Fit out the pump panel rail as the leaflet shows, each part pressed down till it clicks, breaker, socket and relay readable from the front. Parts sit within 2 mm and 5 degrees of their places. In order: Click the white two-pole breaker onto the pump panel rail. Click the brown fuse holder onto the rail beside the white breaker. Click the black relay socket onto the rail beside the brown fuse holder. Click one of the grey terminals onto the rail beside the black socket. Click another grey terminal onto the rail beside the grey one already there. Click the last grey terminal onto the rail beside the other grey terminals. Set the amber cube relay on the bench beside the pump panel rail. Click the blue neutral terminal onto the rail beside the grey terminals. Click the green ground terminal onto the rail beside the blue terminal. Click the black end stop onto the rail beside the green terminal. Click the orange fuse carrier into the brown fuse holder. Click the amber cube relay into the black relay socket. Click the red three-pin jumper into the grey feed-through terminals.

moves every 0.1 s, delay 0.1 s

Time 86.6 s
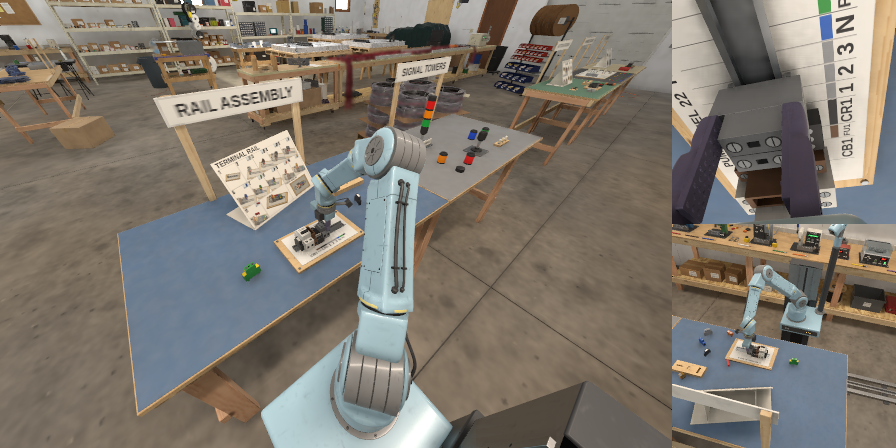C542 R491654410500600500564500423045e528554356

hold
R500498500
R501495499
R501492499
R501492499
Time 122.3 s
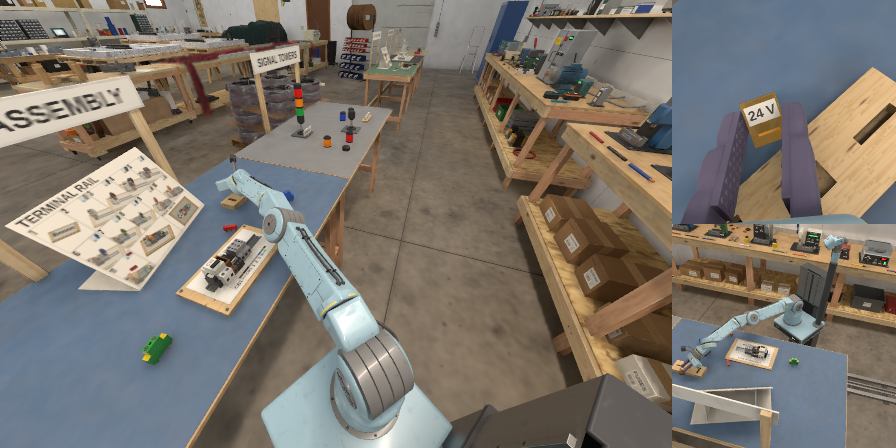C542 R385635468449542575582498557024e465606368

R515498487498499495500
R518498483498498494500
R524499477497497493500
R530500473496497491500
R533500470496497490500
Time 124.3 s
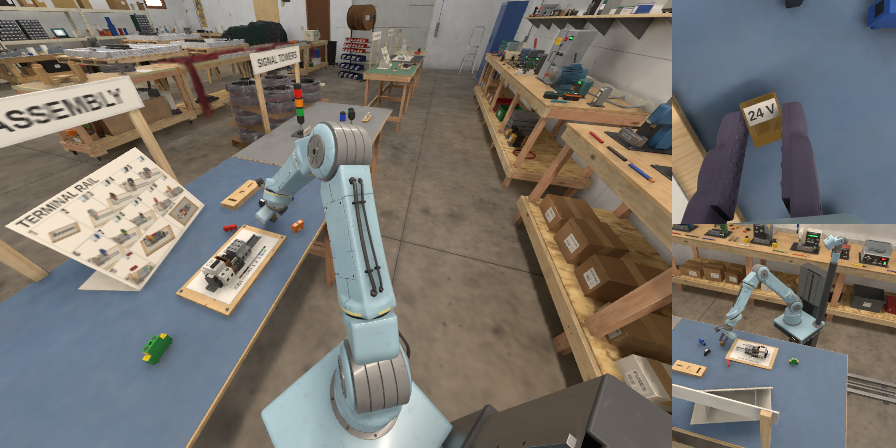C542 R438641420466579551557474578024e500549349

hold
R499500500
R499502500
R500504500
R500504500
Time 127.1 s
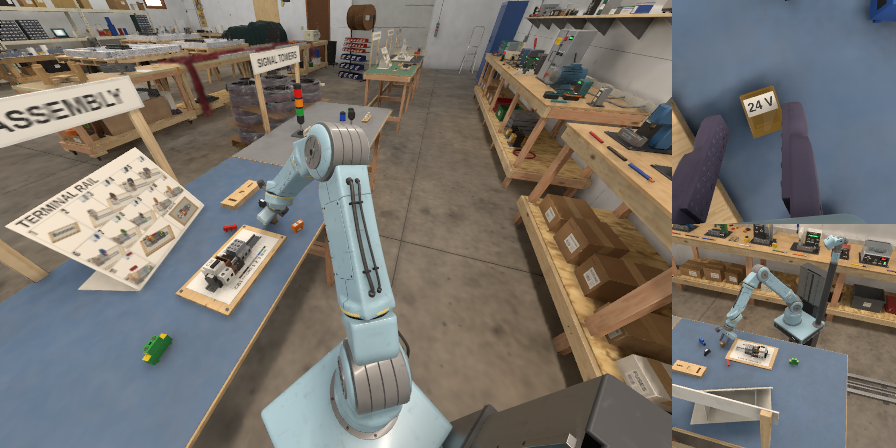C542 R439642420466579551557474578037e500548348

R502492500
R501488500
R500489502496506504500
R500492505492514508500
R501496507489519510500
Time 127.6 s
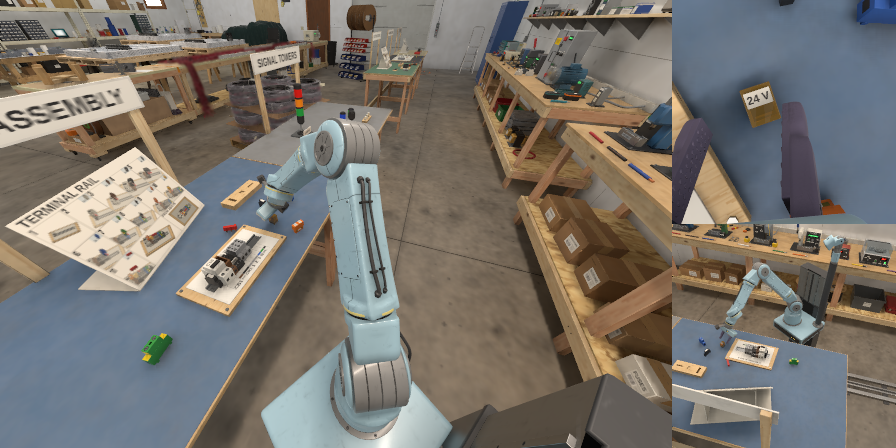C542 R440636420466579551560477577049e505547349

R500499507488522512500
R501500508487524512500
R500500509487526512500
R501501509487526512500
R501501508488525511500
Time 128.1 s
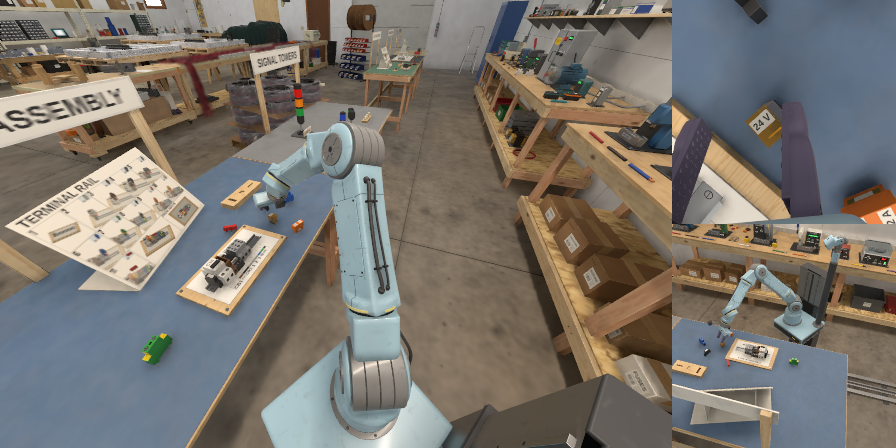C542 R440636424469584545591511541049e506551353

R502501508488525511500
R500500508488526511500
R500500509488527510500
R500500508488526510500
R502501508489526510500
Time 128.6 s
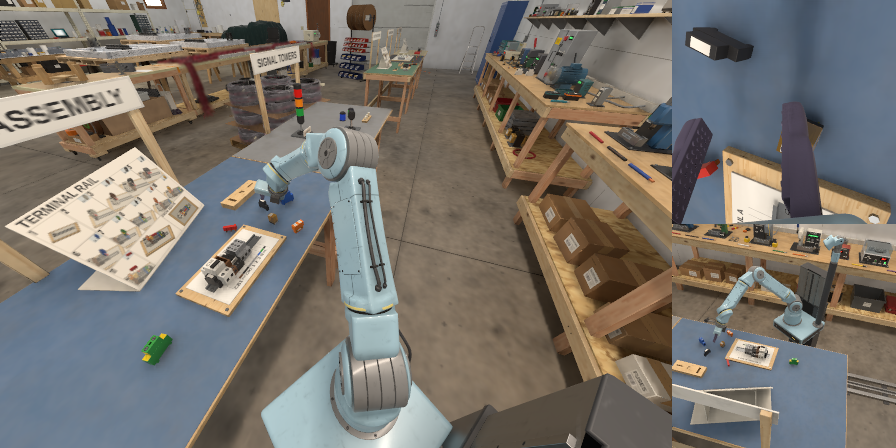C542 R441636429473588539593534488049e504554356

R502501508489527509500
R500500508489527508500
R501500509489527508500
R501501508489527508500
R501501508490527508500
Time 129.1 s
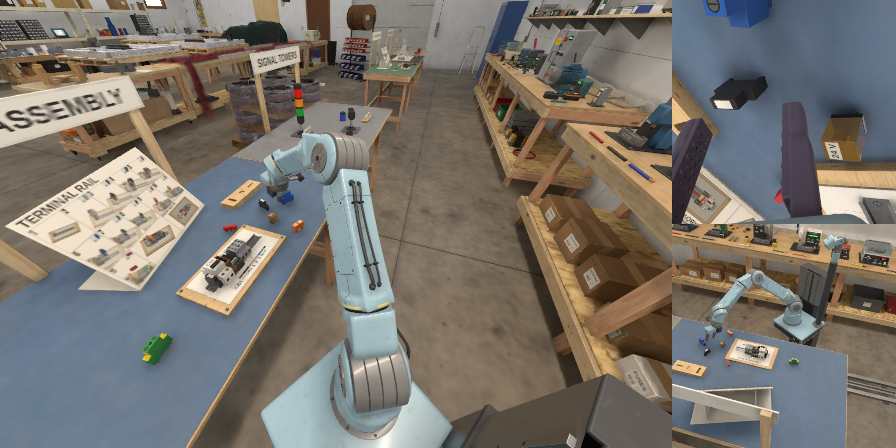C542 R441636433476591533566540436049e500558358

R501500508490528507500
R501500508490528507500
R501501508490528507500
R501500509490528506500
R501500509491528505500
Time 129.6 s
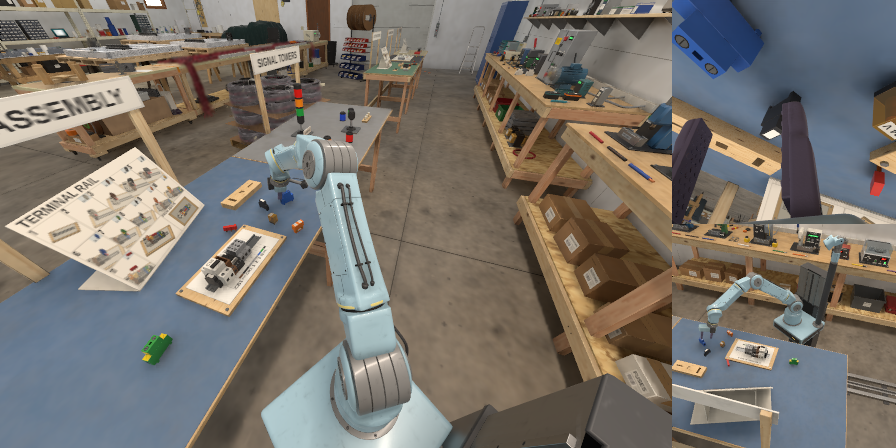C542 R442636438479594527517530406049e494562360

R500501508491528505500
R501500508491529505500
R501500508491529504500
R501501508491529504500
R501501508492528504500
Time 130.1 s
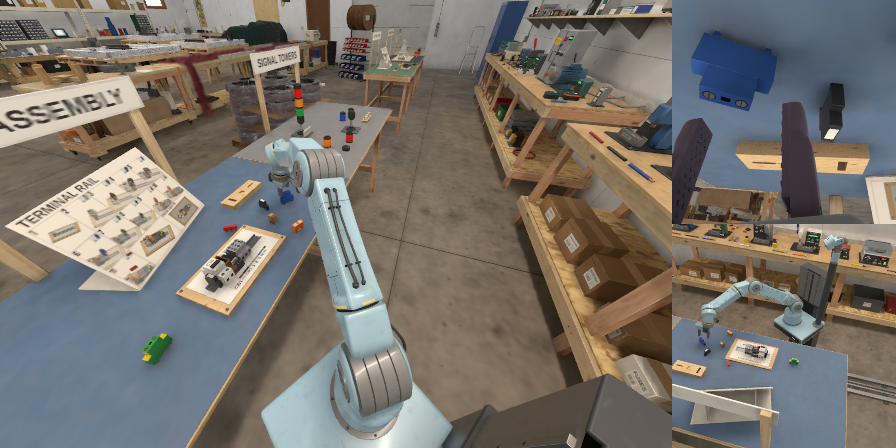C542 R442636442483596520461512409049e488568362

R501500507493525503500
R500500506494522502500
R500501505496516501500
R501500503497510501500
R500500501
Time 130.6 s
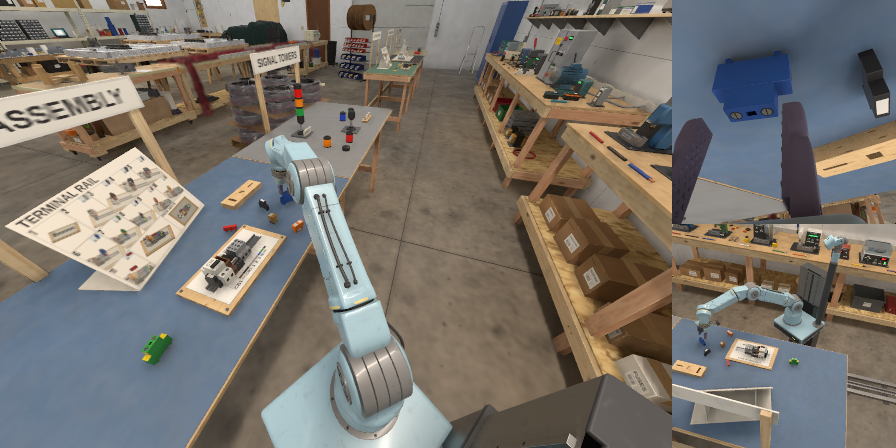C542 R443637445486598516429501430049e484574364

R500500501500501500500
hold
hold
hold
hold
R498502503
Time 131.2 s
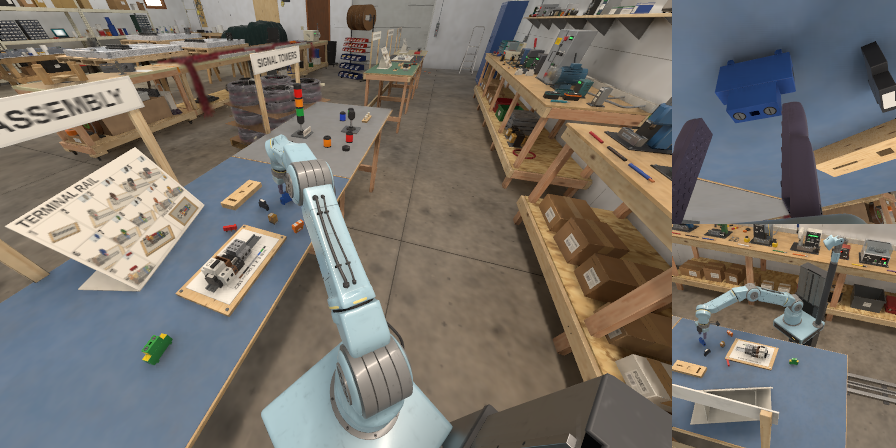C542 R443637446486598515426500433049e484574365

R496506506
R494513509500499500500
R495516510
R497515508
R500511504
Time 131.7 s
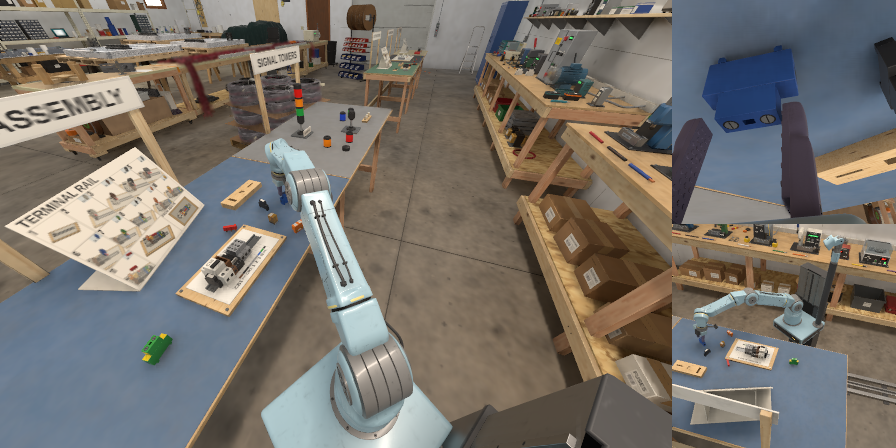C542 R440643450486598515427500432049e481583368

R501506501
hold
hold
R500499500500500500460
R500500500500500500460
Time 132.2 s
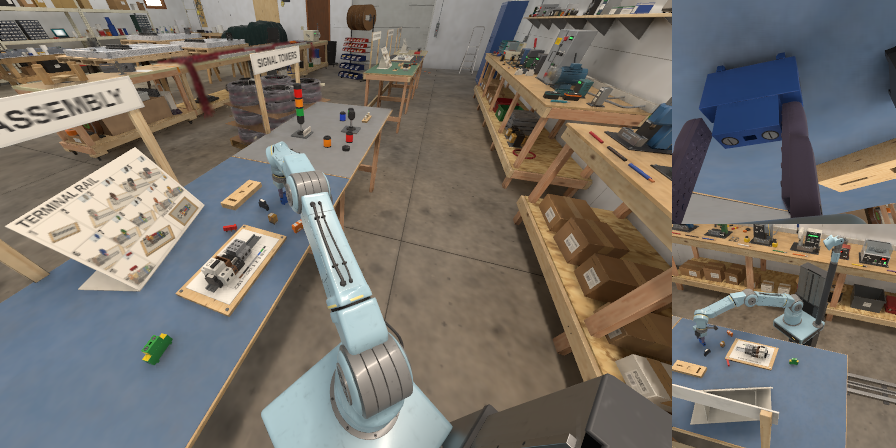C542 R440644450486598515427500432048e482584369

R500500500500500500460
R500500500500500500462
hold
hold
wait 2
R500494500
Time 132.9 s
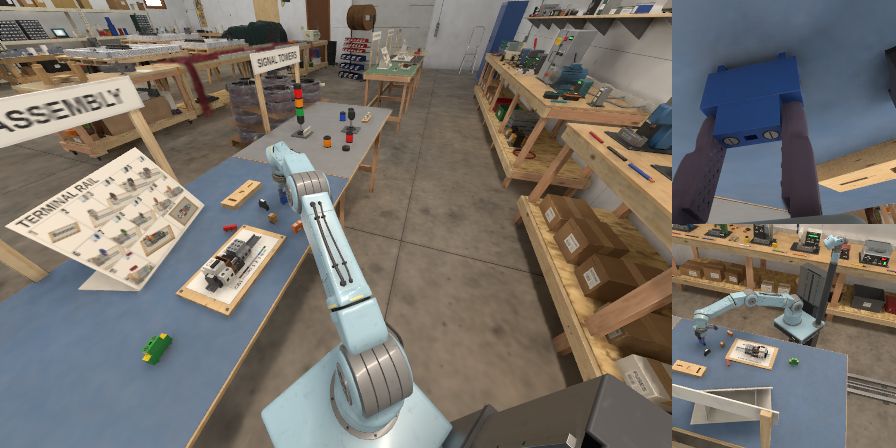C542 R440644450486598515427500432036e481584369

R499486499
R498475496500502500500
R497468490499505500500
R492472476499511499500
R487483462498517499500
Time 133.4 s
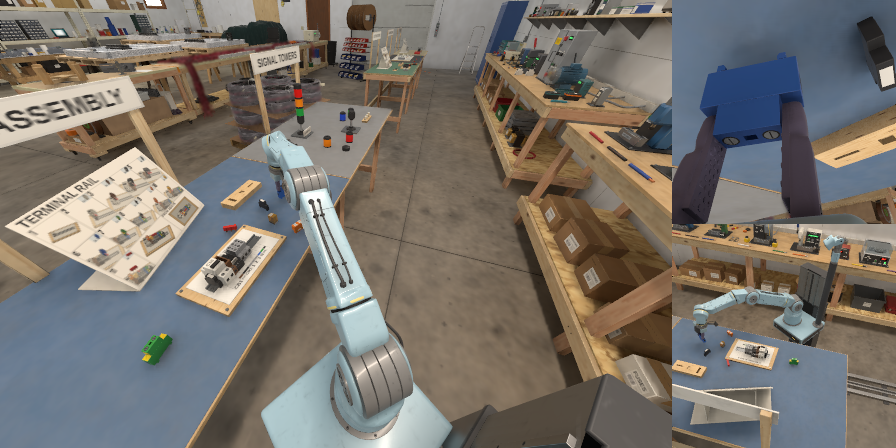C543 R438632445487598516421500439036e480575363

R484489451498522499500
R483493445499526499500
R481495443499527499500
R481495442499527499500
R481495443500527499500
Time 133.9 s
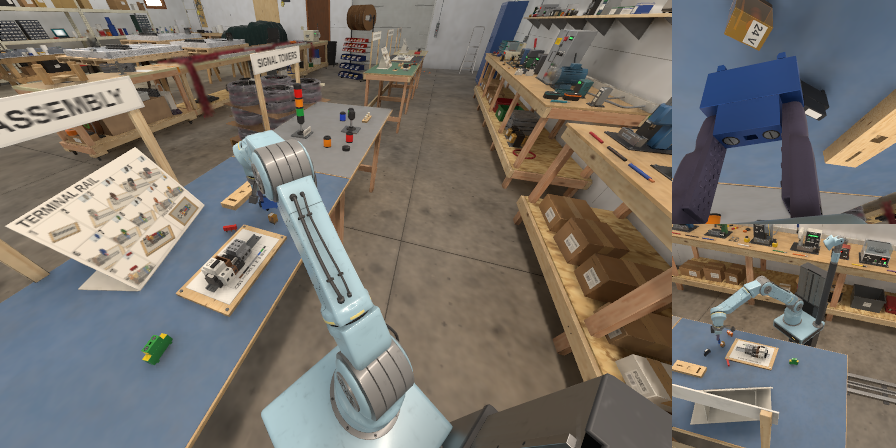C542 R429628415496598518402499483036e473553340

R481495442500527499500
R482497445501525499500
R483499450501523499500e488488466
R486509461501519499500
R491521475501512500500
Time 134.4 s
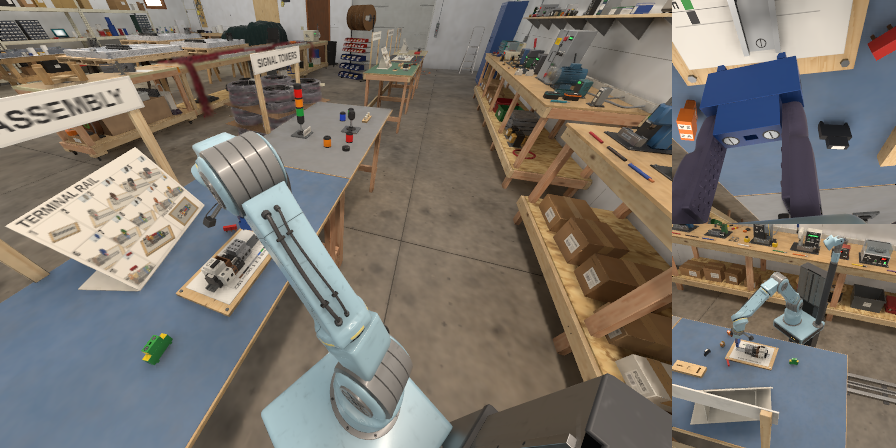C542 R420628388506598520404500528036e465545320

R495523487500506500500
R499517495
R500510499
hold
hold
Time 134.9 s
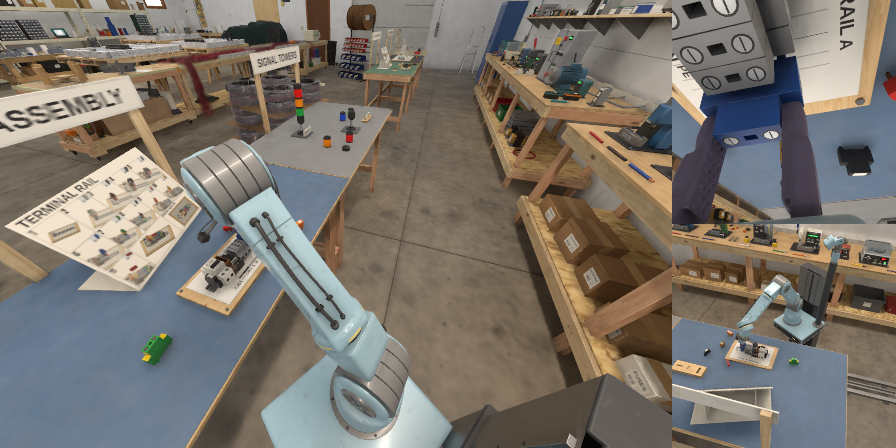C542 R419636384507598520405500533036e462547319

hold
R499501497
R498502494
R497503494
R498505495501500501500
R499506497
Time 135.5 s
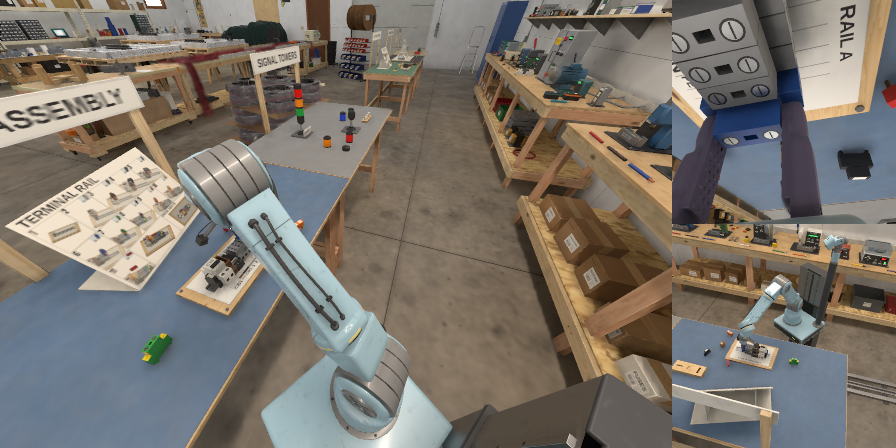C542 R418637382506598520405499533036e462547318

R500506499
R500507500
R500506500
R500506500
R500507500
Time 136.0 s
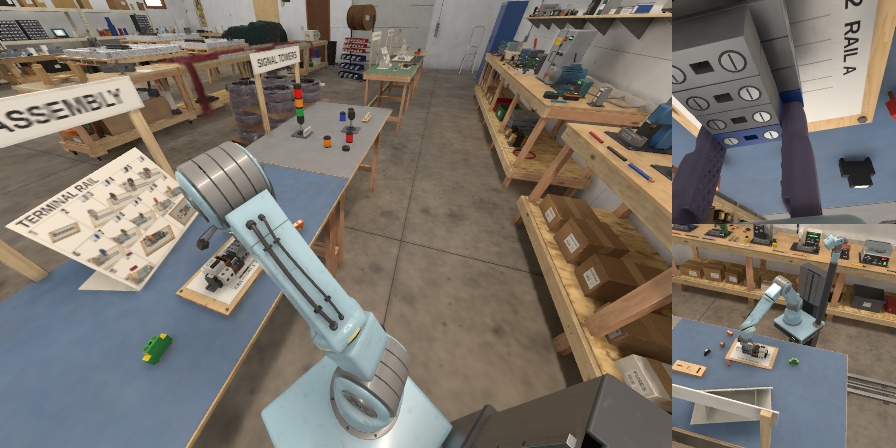C542 R418640382506598520405499533036e461547319

hold
R500506500
R500502500
R500499500
R500498500
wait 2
R500498500500500500514
R500498500500500500509
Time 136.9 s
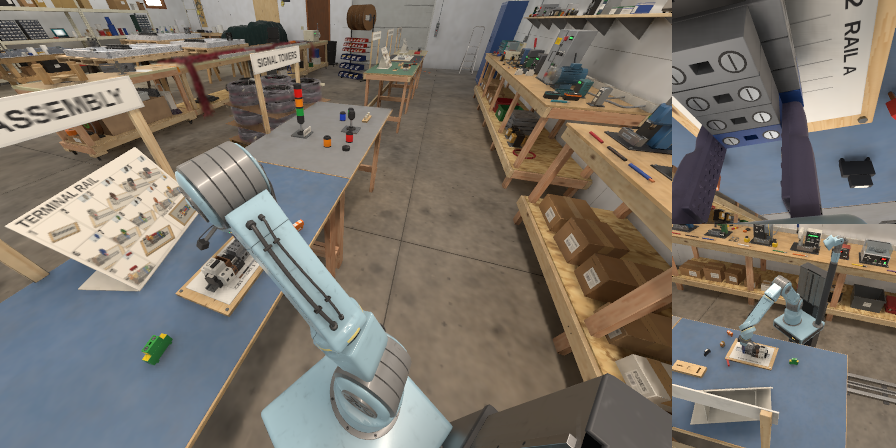C542 R418640381506598520405499533036e461547318

hold
hold
R500498500
R499496500
R498493499
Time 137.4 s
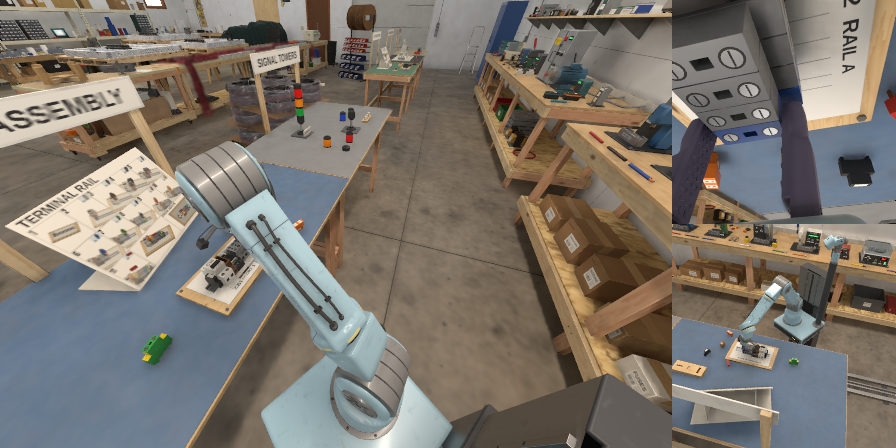C542 R418639382506598520406499533045e461547318

R498489500
R499481497499498500500
R498472491499496499500
R495473479498489498504
R491484465497480497500
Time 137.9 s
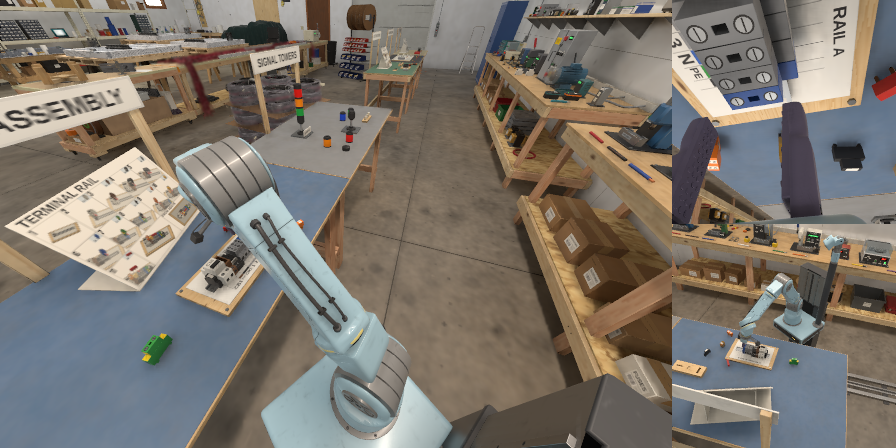C542 R417630379506598520405500530045e464544315

R488495454495475497500
R487499447495472496500
R487500446495470496500
R486500446495470497500
R486501446495471498500
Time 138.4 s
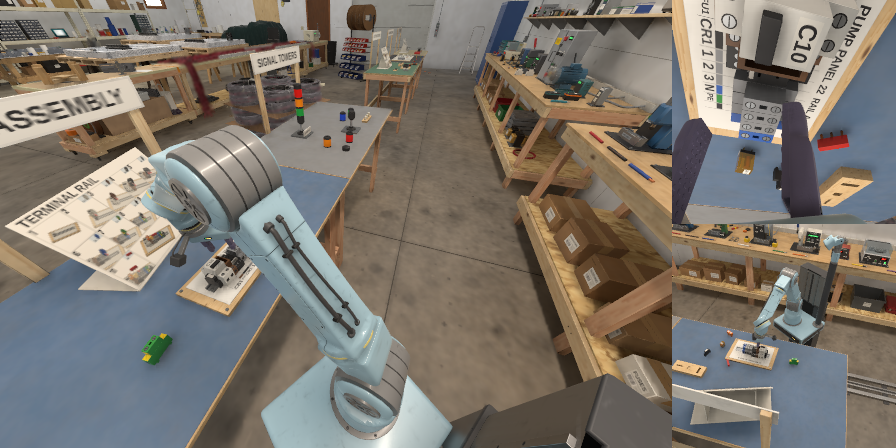C542 R410626352504599514403507476049e470537305

R487501446495470498500
R487500446495470498500
R486500446495470498500
R486501445496470499500
R487501447496470500500
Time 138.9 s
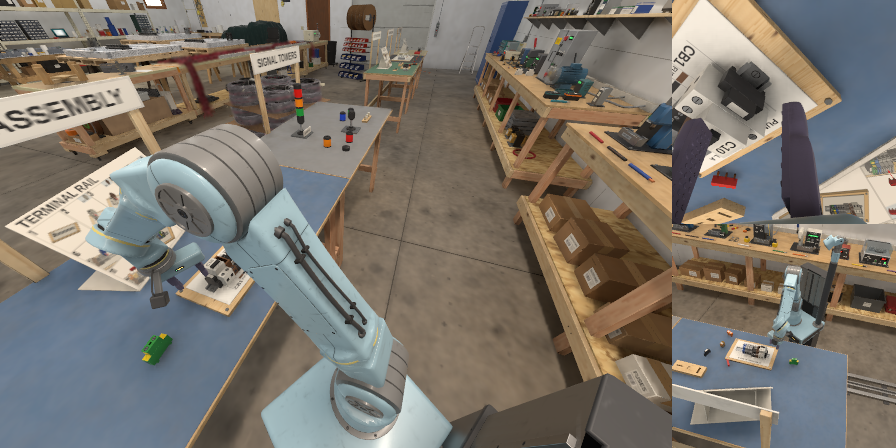C542 R404626324502600507428507431049e470535299

R487501448496471500500
R487503451496473500500
R490510458497477500500
R493520471498484500500
R495524483498490501500
